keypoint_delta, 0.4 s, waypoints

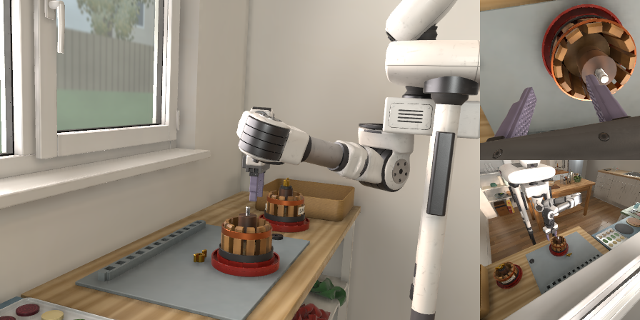R 62 290 1343, -1 100 -1, -27 -1 -96, 63. Base. Camera 494, 1 14 99, 100 -5 0

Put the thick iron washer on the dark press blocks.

R551579621516499502486501503
